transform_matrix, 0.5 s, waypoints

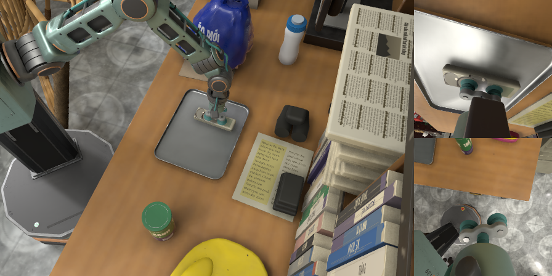R 479 8 347, 11 28 -95, 93 -38 0, 40. L 331 657 17, 11 -14 -98, 76 65 -1, 40. Camera 876 384 989, -45 20 -87, 44 90 -2
right matrix: 0.360 0.927 0.109 0.479 0.884 -0.376 0.278 0.008 0.298 -0.004 -0.955 0.347; gripper: 0.040
left matrix: -0.645 0.757 0.109 0.331 0.743 0.654 -0.145 0.657 -0.181 -0.013 -0.983 0.017; gripper: 0.040

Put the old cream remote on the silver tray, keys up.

right matrix: 0.360 0.927 0.109 0.479 0.885 -0.376 0.276 0.008 0.297 -0.003 -0.955 0.347
left matrix: -0.575 0.811 0.109 0.347 0.807 0.584 -0.085 0.659 -0.133 0.039 -0.990 0.049
